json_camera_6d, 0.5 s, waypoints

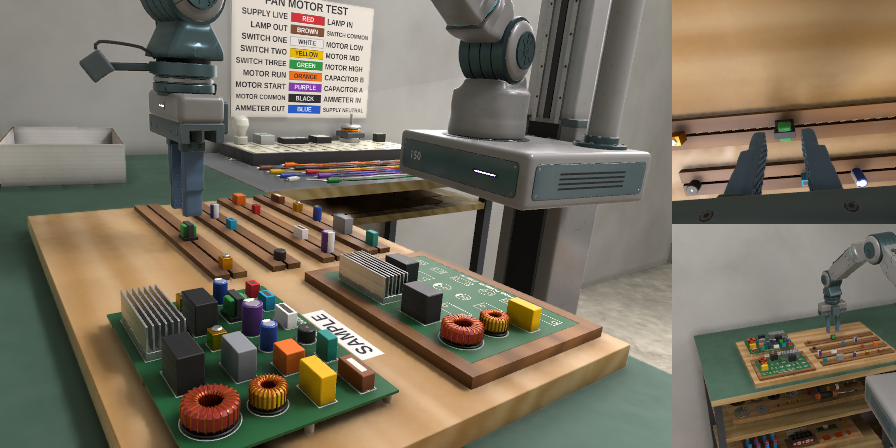R -171 -26 596, -6 96 27, -56 -25 79, 29. Camera 216, 6 -96 -26
{"arm": {"position": [-0.171, -0.026, 0.596], "rotation": [-0.825, 0.104, -0.555, -0.562, -0.255, 0.787], "gripper": 0.029}}

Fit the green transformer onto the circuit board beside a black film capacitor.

{"arm": {"position": [-0.171, 0.003, 0.605], "rotation": [-0.820, 0.106, -0.562, -0.569, -0.255, 0.782], "gripper": 0.029}}
